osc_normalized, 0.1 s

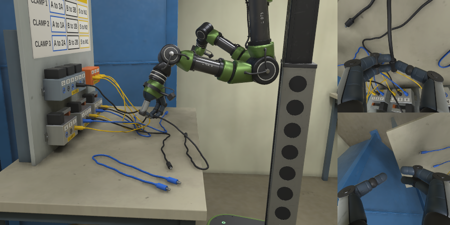R 400 -311 222, 34 2 -94, -3 100 1, 26, tips 0 -22 130, 12 21 130, -12 21 131. L 387 351 112, 16 -22 -96, 33 93 -15, 6, tips 0 10 127, 12 -12 131, -12 -12 130. Base. Camera 0 1349 405, 30 -92 -25, -95 -31 1

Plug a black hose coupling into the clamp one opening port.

[0.002, 0.002, 0.000, 0.000, 0.000, 0.000, 0.60, 0.000, 0.000, 0.000, 0.000, 0.000, 0.000, 0.000, 0.000, 0.000, 0.101, 0.103, 0.004, -0.016, 0.008, 0.117, 1.00, 0.000, 0.000, 0.000, 0.000, 0.000, 0.000, 0.000, 0.000, 0.000, 0.000, 0.000, 0.000]
